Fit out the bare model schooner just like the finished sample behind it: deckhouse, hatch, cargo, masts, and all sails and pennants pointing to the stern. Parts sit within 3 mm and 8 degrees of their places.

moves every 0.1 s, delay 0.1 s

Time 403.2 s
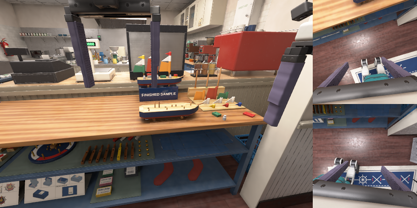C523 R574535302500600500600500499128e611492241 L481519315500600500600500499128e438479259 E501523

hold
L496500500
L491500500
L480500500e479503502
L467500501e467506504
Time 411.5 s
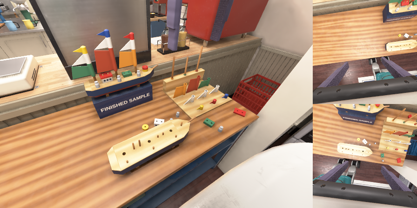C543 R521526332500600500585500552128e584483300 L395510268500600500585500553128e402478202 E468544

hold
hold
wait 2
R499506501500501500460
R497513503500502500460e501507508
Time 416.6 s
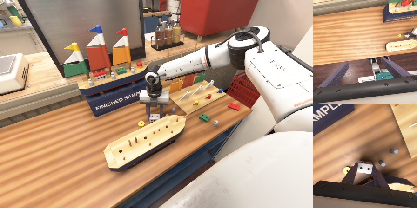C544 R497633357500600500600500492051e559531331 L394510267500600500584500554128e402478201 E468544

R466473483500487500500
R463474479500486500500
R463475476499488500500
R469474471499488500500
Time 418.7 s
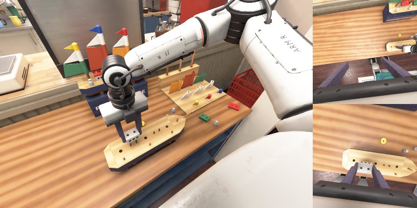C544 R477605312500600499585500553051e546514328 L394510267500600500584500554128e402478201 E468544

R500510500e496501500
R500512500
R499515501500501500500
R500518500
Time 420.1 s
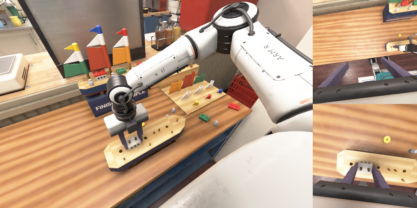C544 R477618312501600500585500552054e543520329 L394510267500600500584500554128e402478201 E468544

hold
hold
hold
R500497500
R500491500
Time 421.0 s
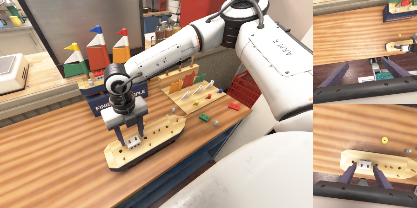C544 R477608312500600499585500552064e545516329 L394510267500600500584500554128e402478201 E468544

R514458513499511500500e523479494
R525471523499513499500
R535488530500512499500
R539503534500511500500
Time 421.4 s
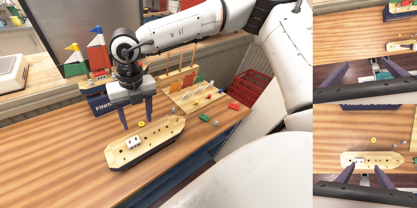C544 R485592320500600499593500537075e556509327 L394510267500600500584500554128e402478201 E468544

R539511535500510500500
R540514534500509499500e535512496
R539514534501509499500e532510494
R539513535501510499500e531512493
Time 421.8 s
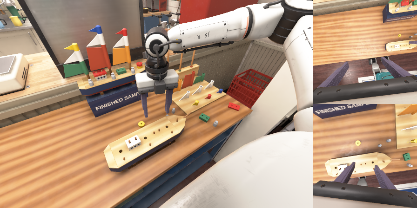C544 R504597337500600499598500521075e577515325 L394510267500600500584500554128e402478201 E468544

R540513534500510499500e528513493
R541514532500509500500e527514492
R542514531501509500500
R543514530501509499500e526518490
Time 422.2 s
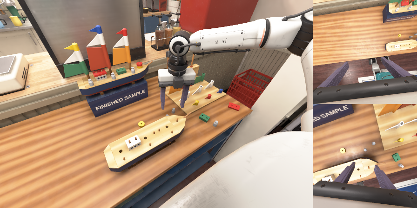C544 R522603351499600499600501507075e590521321 L394510267500600500584500554128e402478201 E468544

R544513528501510499500
R545513526500510499500
R546513525500509500500
R547514523501509500500
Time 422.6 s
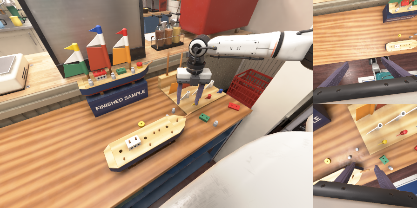C544 R542609363500600499600500493075e599528316 L394510267500600500584500554128e402478201 E468544

R548514521501510499500
R548514520501510499500
R549513518501510500500
R550513516500509500500
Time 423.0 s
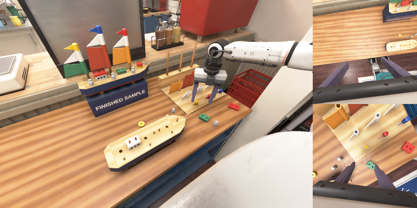C544 R563615371499600499597500478075e606532311 L394510267500600500584500554128e402478201 E468544

R550513514500509499500
R550513513501509499500
R551513512501509499500
R551514512500510499500
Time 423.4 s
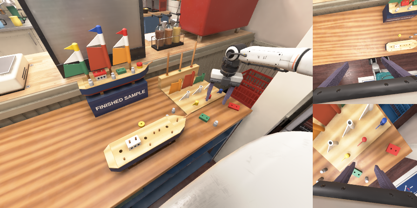C544 R586621377500600499593500465075e609535308 L394510267500600500584500554128e402478201 E468544

R550514512500510500500
R550514512501510500500
R548513512501509499500
R543514511501509499500
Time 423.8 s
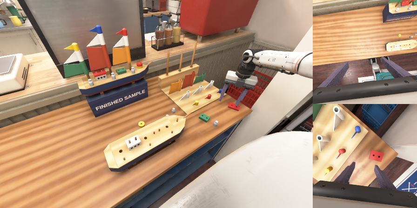C544 R607627382499600499587500451075e606537311 L394510267500600500584500554128e402478201 E468544

R532514508501507499500
R519512505501504499500
R509508503
hold
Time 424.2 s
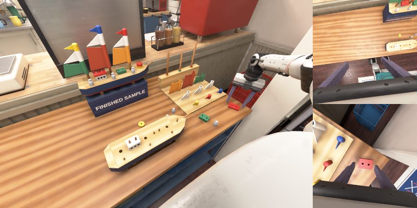C544 R617632385500600500584500445075e602541315 L394510267500600500584500554128e402478201 E468544

hold
hold
hold
R500506500
R501511499499501500500
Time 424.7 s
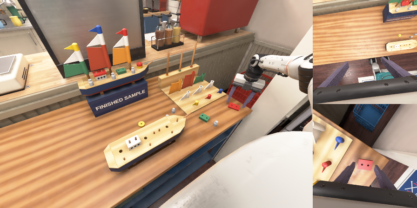C544 R617632385500600500584500445075e602541315 L394510267500600500584500554128e402478201 E468544

R500514499
R500513500
R500508500
hold
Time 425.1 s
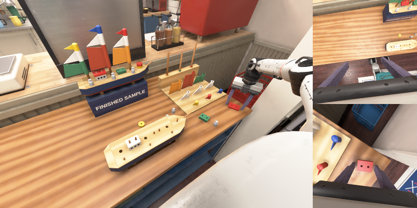C544 R617638384500600499583500444075e599544317 L394510267500600500584500554128e402478201 E468544

hold
R500500500500500500460
R500500500500500500460
R500500500500499500460
hold
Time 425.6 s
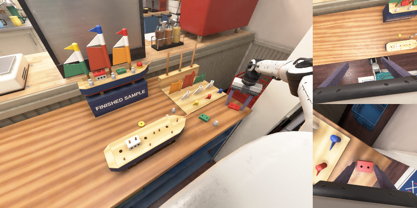C544 R617638384500600500583500445075e599544317 L394510267500600500584500554128e402478201 E468544

R500500500500500500460
R500500500500501500490
R500499500500500500490
R500494500500500500490
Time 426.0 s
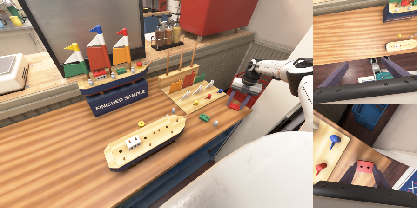C544 R617638384500600500583500445059e599544317 L394510267500600500584500554128e402478201 E468544

R499489499500499500500
R492484493500497500500
R483481485500495500500
R473482476500492500500
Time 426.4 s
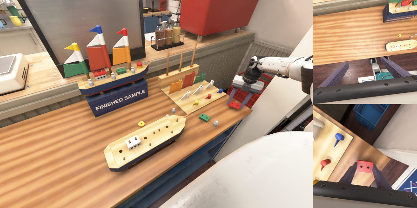C544 R614632381501600500586499448059e607539311 L394510267500600500584500554128e402478201 E468544

R465485469499490501500
R461487466499489501500
R461489465499489501500
R460490465499490501500
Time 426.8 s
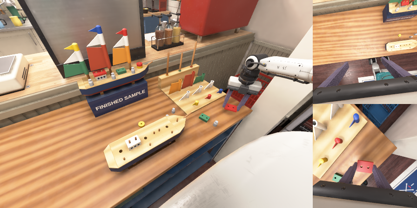C544 R598626367501600501593500462059e618539297 L394510267500600500584500554128e402478201 E468544

R460490465499490500500
R460490465499490500500
R459490465498490501500
R458490466498490501500e501504495
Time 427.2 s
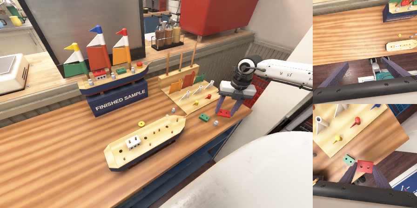C544 R581621353501600501597500476059e622539291 L394510267500600500584500554128e402478201 E468544

R458490468498490501500
R457490470499490501500
R456490471499490500500
R455490473499490500500
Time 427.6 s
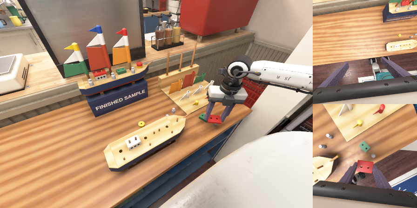C544 R565617341500600501599500489059e621540292 L394510267500600500584500554128e402478201 E468544

R454490475498490500500
R453489477499490501500
R452489478499490501500
R452489480499490501500e470488532
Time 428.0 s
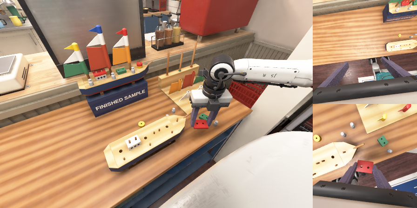C544 R544612331501600501600499504059e615537302 L394510267500600500584500554128e402478201 E468544

R451489482499490500500e464485535
R451489485500490500500e458484534
R450490486500490501500e457485530
R450489487499490501500
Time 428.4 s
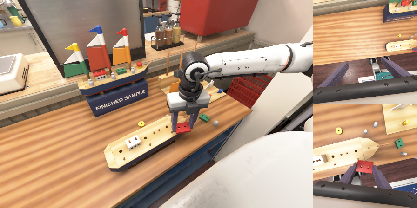C544 R523607323501600500598498519059e599531317 L394510267500600500584500554128e402478201 E468544

R450489488499490501500
R449489489500491501500
R449490488500491501500
R449491488500490501500e448490510
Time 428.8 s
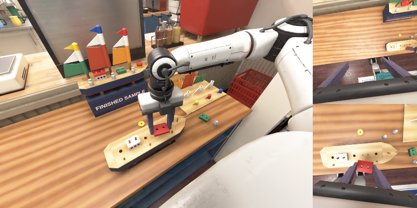C544 R498602317501600500594499535059e571524329 L394510267500600500584500554128e402478201 E468544

R451494489500489501500e450492506
R457501490500489501500e456497503
R465509492500490501500
R479512496500493501500
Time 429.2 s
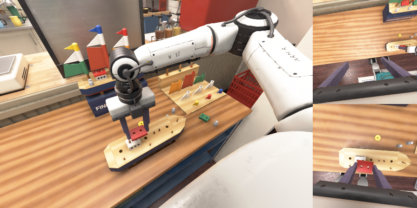C544 R481602313501600500588499548059e554522331 L394510267500600500584500554128e402478201 E468544

R491512498
R498507500500499501500
hold
hold
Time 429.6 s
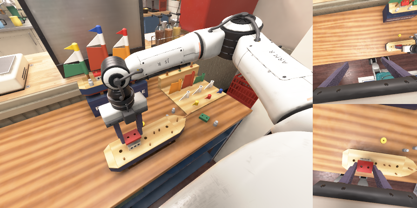C544 R477605312500600500585500552059e548525331 L394510267500600500584500554128e402478201 E468544

hold
R500503500501500500500
R500506500
R501508500501499500500
R501509500
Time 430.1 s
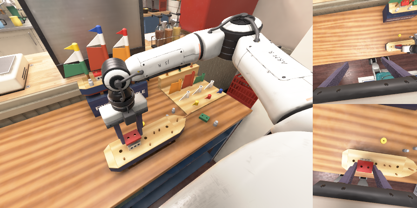C544 R477607312500600500585500552059e548525331 L394510267500600500584500554128e402478201 E468544

R500509500
R500509500
R500508500
R500507500
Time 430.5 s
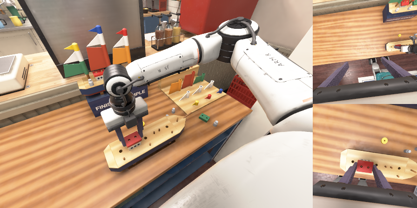C544 R477611312500600501585499553059e547527331 L394510267500600500584500554128e402478201 E468544

hold
R500501500
hold
hold
R500501500500500500513
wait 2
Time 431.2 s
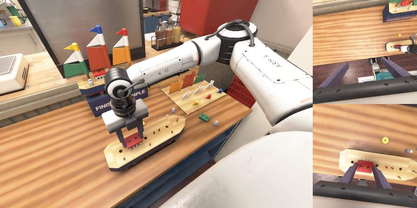C544 R477612312500600501585500553059e547528331 L394510267500600500584500554128e402478201 E468544

hold
hold
hold
R500496500
R500490500
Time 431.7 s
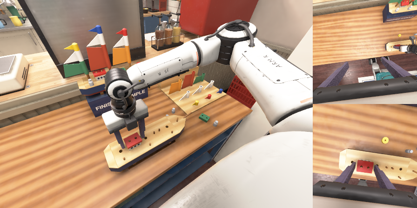C544 R477613312500600501585500553072e547528331 L394510267500600500584500554128e402478201 E468544

R501481501500502500491
R503470503500506500500
R509467510500511500500
R517474520500514500500
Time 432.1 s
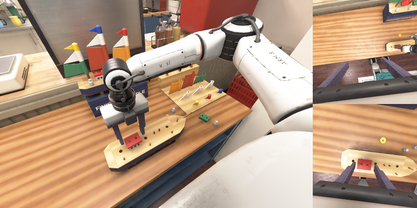C544 R477604313500600501587500550072e549524331 L394510267500600500584500554128e402478201 E468544

R525487530500516500500e531494498
R531499538500517500500e535499497
R534507541499516500500
R535510542500515499500
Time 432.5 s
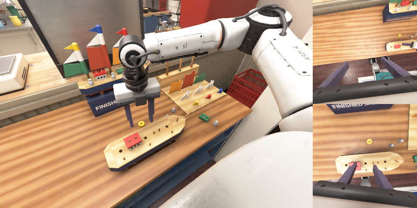C544 R489598327500600501597500525063e566522330 L394510267500600500584500554128e402478201 E468544

R537512540500515499500
R538512537500515500500
R541512534500516500500
R544512531501516499500e532507489
